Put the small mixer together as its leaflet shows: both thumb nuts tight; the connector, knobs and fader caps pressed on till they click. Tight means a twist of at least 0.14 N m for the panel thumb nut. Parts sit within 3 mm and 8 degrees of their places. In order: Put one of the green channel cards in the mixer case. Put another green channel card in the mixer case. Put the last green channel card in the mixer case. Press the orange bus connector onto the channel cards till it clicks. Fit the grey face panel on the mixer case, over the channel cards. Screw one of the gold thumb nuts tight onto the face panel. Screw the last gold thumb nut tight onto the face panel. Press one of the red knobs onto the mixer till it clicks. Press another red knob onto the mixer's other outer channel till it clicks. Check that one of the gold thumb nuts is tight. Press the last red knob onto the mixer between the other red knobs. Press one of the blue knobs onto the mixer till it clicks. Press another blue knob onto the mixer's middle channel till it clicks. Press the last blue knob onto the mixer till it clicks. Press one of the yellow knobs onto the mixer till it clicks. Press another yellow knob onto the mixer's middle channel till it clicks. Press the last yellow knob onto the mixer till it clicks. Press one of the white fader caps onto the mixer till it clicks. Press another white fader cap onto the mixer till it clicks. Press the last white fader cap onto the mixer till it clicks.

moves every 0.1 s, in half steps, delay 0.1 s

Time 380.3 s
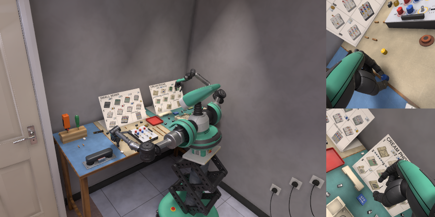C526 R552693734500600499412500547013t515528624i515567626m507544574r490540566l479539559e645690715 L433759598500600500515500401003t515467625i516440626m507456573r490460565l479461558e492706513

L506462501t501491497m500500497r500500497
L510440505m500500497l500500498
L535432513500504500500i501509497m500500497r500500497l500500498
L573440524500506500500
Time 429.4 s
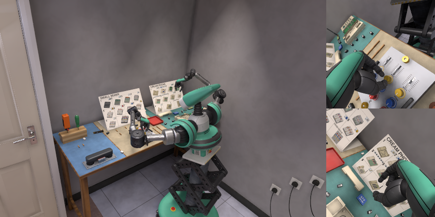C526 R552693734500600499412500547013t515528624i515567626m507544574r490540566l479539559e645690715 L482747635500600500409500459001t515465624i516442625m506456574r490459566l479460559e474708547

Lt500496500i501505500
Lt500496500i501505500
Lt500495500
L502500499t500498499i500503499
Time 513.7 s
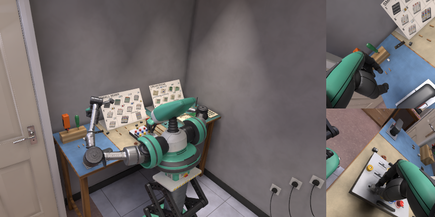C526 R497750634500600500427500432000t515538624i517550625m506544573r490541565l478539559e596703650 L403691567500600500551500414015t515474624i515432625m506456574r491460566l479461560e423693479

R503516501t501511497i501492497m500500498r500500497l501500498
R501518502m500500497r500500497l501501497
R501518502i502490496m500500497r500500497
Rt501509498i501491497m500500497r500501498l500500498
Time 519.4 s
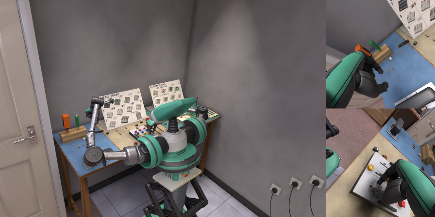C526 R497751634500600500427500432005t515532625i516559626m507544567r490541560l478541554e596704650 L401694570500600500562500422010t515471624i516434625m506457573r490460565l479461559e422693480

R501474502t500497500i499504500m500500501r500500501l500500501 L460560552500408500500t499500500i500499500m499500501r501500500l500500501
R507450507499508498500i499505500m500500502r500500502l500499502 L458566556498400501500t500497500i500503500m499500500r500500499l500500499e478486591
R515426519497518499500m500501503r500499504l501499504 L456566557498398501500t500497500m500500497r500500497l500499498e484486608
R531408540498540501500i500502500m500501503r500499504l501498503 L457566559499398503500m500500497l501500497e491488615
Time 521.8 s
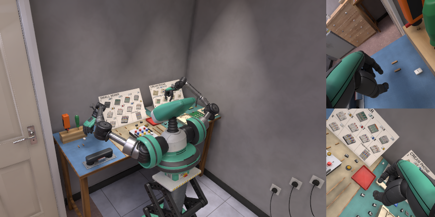C526 R526692675500600500422500563011t515529625i515565626m506543574r490540566l478539559e612693641 L379737598500600500568500573012t515473625i515434626m506457574r490460566l478461560e421689535

R492504505 B523507499
B517505499
B508503499
hold
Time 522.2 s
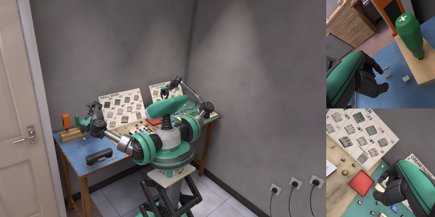C526 R517693681501600500423501563011t515529625i515565626m506543574r490540566l478539559e605693646 L370739605501600500569500573012t515473625i515434626m506457574r490460566l478461560e414689541

hold
hold
hold
hold
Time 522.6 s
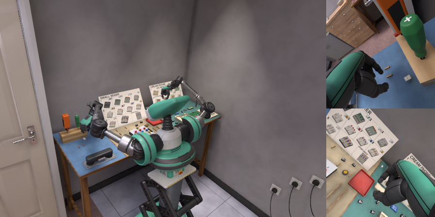C526 R518692680500600500423500563011t515529625i515565626m506543574r490540566l478539559e604693646 L371738604500600500569500573012t515473625i515434626m506457574r490460566l478461560e414689541

hold
hold
L503504498
R500500500 L502512499
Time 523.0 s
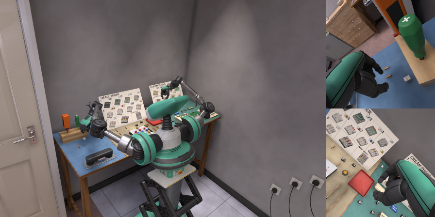C526 R518692680500600500423500563011t515529625i515565626m506543574r490540566l478539559e604693646 L371738604500600500569500573012t515473625i515434626m506457574r490460566l478461560e413689541

L501518497
L501516497
hold
hold
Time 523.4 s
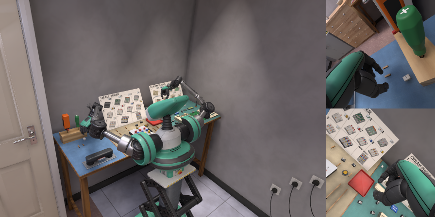C526 R518693680500600500423500563011t515529625i515565626m506543574r490540566l478539559e604693646 L371741604500600500569500573012t515473625i515434626m506457574r490460566l478461560e413690540

hold
hold
L497504502
L494508506
L490516511
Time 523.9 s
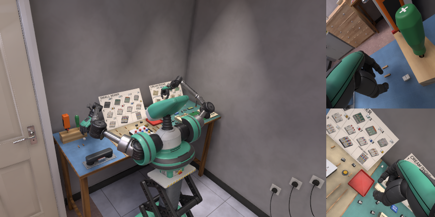C526 R518692680500600500423500563011t515529625i515565626m506543574r490540566l478539559e604693646 L371742604500600500569500573012t515473625i515434626m506457574r490460566l478461560e413690540

L486524516
L483534521
L479542526
L479546526
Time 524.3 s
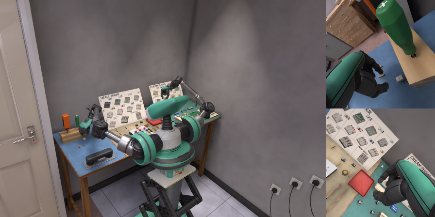C526 R518692680500600500423500563011t515529625i515565626m506543574r490540566l478539559e604693646 L368747608501600500569499573012t515473625i515434626m506457574r490460566l478461560e414693545

L481548522499500503500
L490544514
L496538505
L498526501
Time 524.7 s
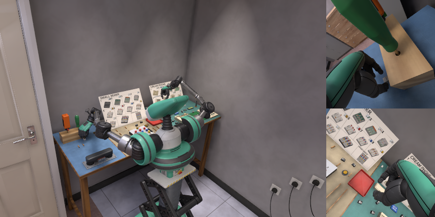C526 R518693680500600500423500563011t515529625i515565626m506543574r490540566l478539559e604693646 L365757612500600499569500573012t515473625i515434626m506457574r490460566l478461560e418699552

L499518498
hold
hold
hold
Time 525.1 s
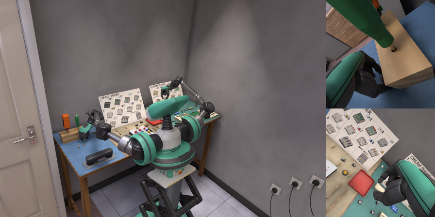C526 R518693680500600500423500563011t515529625i515565626m506543574r490540566l478539559e604693646 L365760612500600500569500573012t515473625i515434626m506457574r490460566l478461560e418701553

Lt500496500i500504500
Lt500493500i501506500
Li501507500
Lt500494500i501507500
Lt500494500i500507500
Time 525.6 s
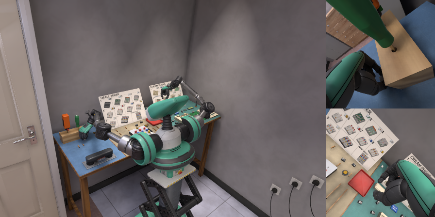C526 R518693680500600500423500563011t515529625i515565626m506543574r490540566l478539559e604693646 L365760612500600500569500573004t515467625i516440626m506457575r490460566l478461560e418701553

Lt500496498i500504498m500500499l501500499
Lt501492497i501508497m500500498r500500498l501500498
Lt501490496i502509496m500500497r500500497l501500497
L500498500t501489497i502510497m500500497r500500497
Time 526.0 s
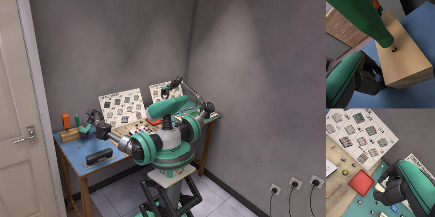C526 R518693680500600500423500563011t515529625i515565626m506543574r490540566l478539559e604693646 L365760612500600500569500573002t515466625i516441626m506457573r490460565l479461559e418701553

L500488500t501490497m500500497r500500497l501500497
L503472501500502500500m500500497r500500497
L517452501500514500500e488464474
L537438502500530500500m500500497r500500497l500500498
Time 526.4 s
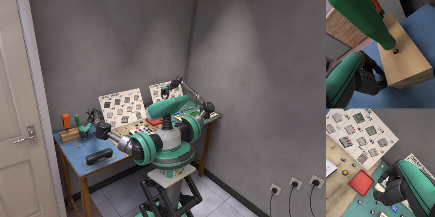C526 R518693680500600500423500563011t515529625i515565626m506543574r490540566l478539559e604693646 L365756612500600500569500572001t515466624i516441626m506457569r490460561l479461555e418700552

L567450504500552500500
L590470506501570497500m500500497r500499497l500500498
L607488507499584498500e476470418
L617492508499592498500m500500497l500499498
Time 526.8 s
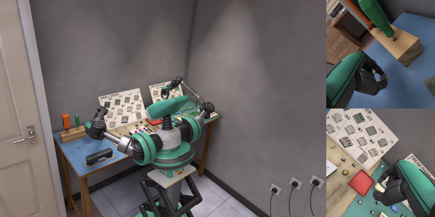C526 R518692680500600500423500563011t515529625i515565626m506543574r490540566l478539559e604693646 L379748613499600500592500540001t515466624i516441626m506456566r491460558l479461553e412692540

L624494508499598498500r499499499
L627494508501600497500
L625494509501600497500m500499499r500499499l500499499e492494443
L625494509501600497500
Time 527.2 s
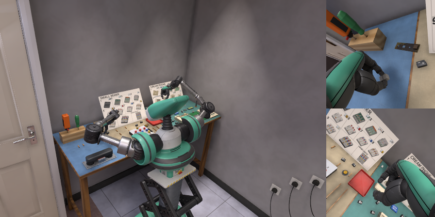C526 R518693680500600500423500563011t515529625i515565626m506543574r490540566l478539559e604692646 L404747614499600500596501474001t515465624i516441626m506456564r490459557l479460551e409689525

L625494509499600498500
L624494508500600500500m500499499r499498499l500499500
L624494508502600499500e499502479
L625494509501600497500e499500491
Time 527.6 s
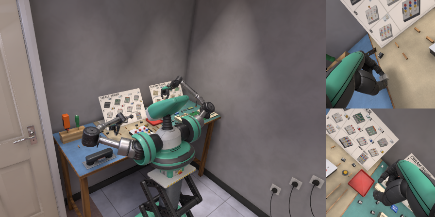C526 R518693680500600500423500563011t515529625i515565626m506543574r490540566l478539559e604693646 L429746615499600500558500418002t515465624i516441626m506455563r490457556l478458551e408689518

L625494509501600497500e501500509
L626494511501602497500e502502525
L624494511501600497500
L624492511501600497500
